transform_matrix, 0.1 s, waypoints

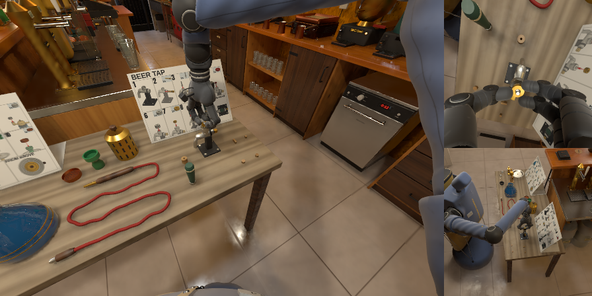R 665 89 141, 0 0 -100, 72 69 0, 11, tips 0 -20 158, 15 15 161, -15 12 160. Head 2 45. Camera 138 1 540, 71 3 -71, 4 -100 0
matrix: -0.690 0.724 0.004 0.665 0.724 0.690 0.003 0.089 -0.001 0.005 -1.000 0.141; gripper: 0.011; thumb: 0.000 -0.020 0.158; index: 0.015 0.015 0.161; middle: -0.015 0.012 0.160
head: 0.038 0.781

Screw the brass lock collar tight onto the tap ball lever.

matrix: -0.429 0.904 0.002 0.663 0.904 0.429 0.002 0.089 0.000 0.003 -1.000 0.139; gripper: 0.000; thumb: 0.000 -0.015 0.156; index: 0.015 0.008 0.157; middle: -0.015 0.009 0.159
head: 0.045 0.784
